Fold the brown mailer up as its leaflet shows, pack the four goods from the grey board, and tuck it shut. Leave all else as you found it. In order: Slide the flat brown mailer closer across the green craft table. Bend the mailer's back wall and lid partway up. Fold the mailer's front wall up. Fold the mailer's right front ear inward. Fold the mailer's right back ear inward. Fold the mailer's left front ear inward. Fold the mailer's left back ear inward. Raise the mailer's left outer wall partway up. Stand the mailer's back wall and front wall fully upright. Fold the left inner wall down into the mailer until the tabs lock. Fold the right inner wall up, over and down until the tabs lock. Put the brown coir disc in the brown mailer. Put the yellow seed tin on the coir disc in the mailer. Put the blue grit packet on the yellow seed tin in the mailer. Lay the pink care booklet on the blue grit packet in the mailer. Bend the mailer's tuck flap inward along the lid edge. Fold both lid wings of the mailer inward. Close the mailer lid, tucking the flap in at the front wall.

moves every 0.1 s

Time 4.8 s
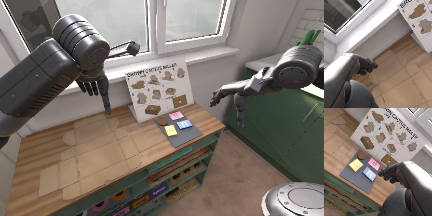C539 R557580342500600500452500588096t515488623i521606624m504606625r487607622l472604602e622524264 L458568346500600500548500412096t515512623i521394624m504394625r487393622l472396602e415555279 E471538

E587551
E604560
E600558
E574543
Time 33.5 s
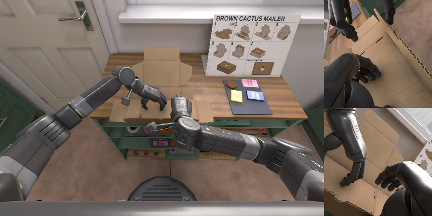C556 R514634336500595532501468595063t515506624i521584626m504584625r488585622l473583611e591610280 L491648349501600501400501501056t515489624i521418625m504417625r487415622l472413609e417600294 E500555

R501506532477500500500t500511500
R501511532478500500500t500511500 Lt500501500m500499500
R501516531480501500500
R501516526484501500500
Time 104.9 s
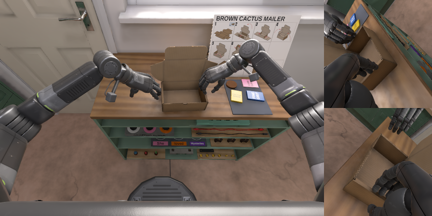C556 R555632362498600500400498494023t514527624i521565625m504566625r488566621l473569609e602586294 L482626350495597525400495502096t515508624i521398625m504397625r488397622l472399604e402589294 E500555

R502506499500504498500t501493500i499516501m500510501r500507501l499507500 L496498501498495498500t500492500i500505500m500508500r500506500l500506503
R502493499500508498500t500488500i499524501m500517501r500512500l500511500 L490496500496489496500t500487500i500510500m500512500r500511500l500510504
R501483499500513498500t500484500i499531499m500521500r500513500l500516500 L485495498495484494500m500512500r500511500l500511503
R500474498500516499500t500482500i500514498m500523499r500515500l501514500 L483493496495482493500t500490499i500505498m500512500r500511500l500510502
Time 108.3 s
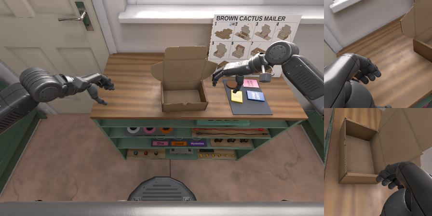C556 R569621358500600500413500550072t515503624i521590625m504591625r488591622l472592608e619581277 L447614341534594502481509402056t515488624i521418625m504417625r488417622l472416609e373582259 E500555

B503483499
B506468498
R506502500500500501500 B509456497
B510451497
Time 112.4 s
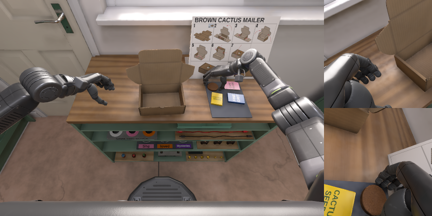C556 R568647383500600500413500550062t515508624i521584625m504586625r488587622l472585609e593587298 L447615341534594502481509402056t515488624i521418625m504417625r488417622l472416609e373582259 E500555

Rt500505500i500494500m500495500r500495500l500495500
Rt500505500i500495500m500495500r500495500l500495500
Rt500504500i500495500m500495500r500495500l500495500
Rt500499500i500500501m500495500r500495500l500495500
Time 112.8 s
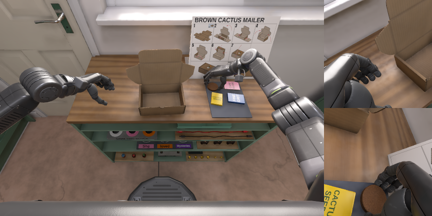C556 R568647383500600500413500550052t515513624i521579625m504580625r488581622l472578609e593587298 L447615341534594502481509402056t515488624i521418625m504417625r488417622l472416609e373582259 E500555

Ri500501500m500495500r500495500l500495500
Rm500495500r500495500l500495500
Rt500504500i500498500m500501500r499496500l501500500
Rt500511500i500495500m500501500l500502500
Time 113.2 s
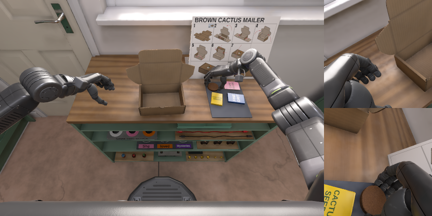C556 R568647383500600500413500550052t515511624i521579625m504576625r488575622l473573609e593587298 L447615341534594502481509402056t515488624i521418625m504417625r488417622l472416609e373582259 E500555

Rt501516498i500493499m500499499
Rt501515498i500492499m500496499r500499500
R500496499t501514498i500490499m500493499r500498500l500499500
R500482499l500498500
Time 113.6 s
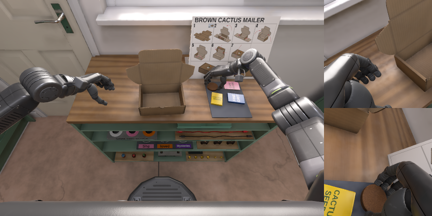C556 R568647383500600500413500550048t515515624i521579625m504578625r487573622l472575609e593587298 L447615341534594502481509402056t515488624i521418625m504417625r488417622l472416609e373582259 E500555

R500468499
R501471499
hold
hold
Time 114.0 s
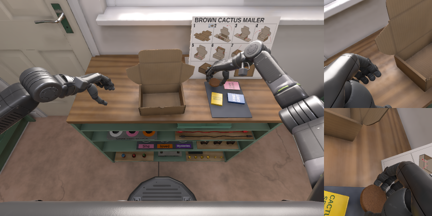C556 R568638383500600500413500550048t515514624i522578626m504577625r487572622l472573609e597585297 L447614341534594502481509402056t515488624i521418625m504417625r488417622l472416609e373582259 E500555

hold
hold
R486484489500494500500e508497496
R472471477500489500500e515496492
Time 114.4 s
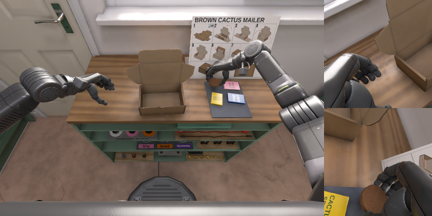C556 R567637382500600500412500548048t515514624i522578626m504577625r487572622l472573609e597585297 L447615341534594502481509402056t515488624i521418625m504417625r488417622l472416609e373582258 E500555

R462469465500485500500
R461479458500485501500
R460487454500485501500
R457491455499485501500
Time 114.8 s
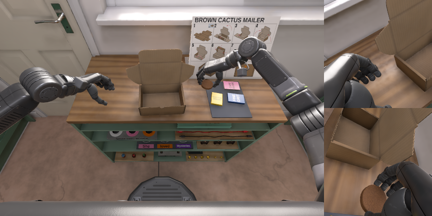C556 R552628368500600501405500530048t515514624i522578626m504577625r487572622l472573609e604586292 L447615341534594502481509402056t515488624i521418625m504417625r488417622l472416609e373582259 E500555

R453494462499485500500
R447495471499485500500
R442496482500485500500
R440497491500485500500
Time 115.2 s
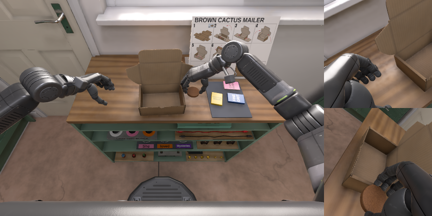C556 R533626356500600500401500510048t515514624i522578626m504577625r487572622l472573609e599588294 L447615341534594502481509402056t515488624i521418625m504417625r488417622l472416609e373582259 E500555

R438498497500486501500e459499526
R439501500500488501500
R444512501500492501500
R453526500
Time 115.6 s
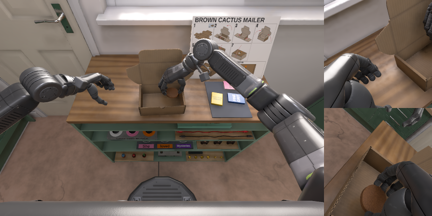C556 R510627356500600500400500494048t515514624i522578626m504577625r487572622l472573609e583589302 L448615341534594502481509402056t515488624i521418625m504417625r488417622l472416609e374582259 E500555

R469540500
R484546500
R496541501
R499529500t500511499i499493499m500496499
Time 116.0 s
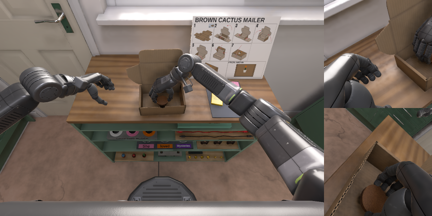C556 R501644356500600499400500494048t515514624i522578626m504577625r487572622l472573609e574594302 L448614341534594502481509402056t515488624i521418625m504417625r488417622l472416609e374582259 E500555

R500515500t500504500i500498500m500499500
Rt500499500i500501500m500501500r500501500l500501500
Rt500499500r500502500l500502500
Rt500498500i500502500m500502500r500503500l500503500
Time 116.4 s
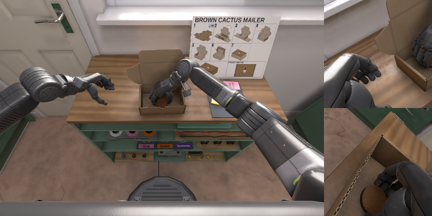C556 R500648356499600500400499494051t515512624i521579626m504578626r487573622l472574609e573596301 L448614341534594502481509402056t515488624i521418625m504417625r488417622l472416609e374582259 E500555

Rt500498500i500502500m500503500r500503500l500503500
Rt500495500i500505500m500506500r500507500l500507500
Rt500492500i500509500m500510500r500515500l500515499
Rt500494500m500508500
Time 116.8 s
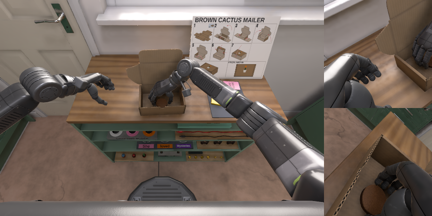C556 R501648356499600500400499494062t515507625i522585626m504585626r487581622l472584609e573596301 L448614341534594502481509402056t515488624i521418625m504417625r488417622l472416609e374582259 E500555

hold
hold
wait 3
R501499499 L502498499
R502499499
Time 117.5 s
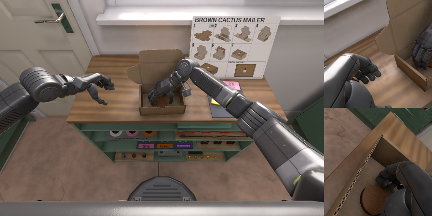C556 R501648356499600500400499494070t515504624i522589626m504589626r487589622l473591608e573596301 L448614341534594502481509402056t515488624i521418625m504417625r488417622l472416609e374582259 E500555

hold
hold
hold
R501475498
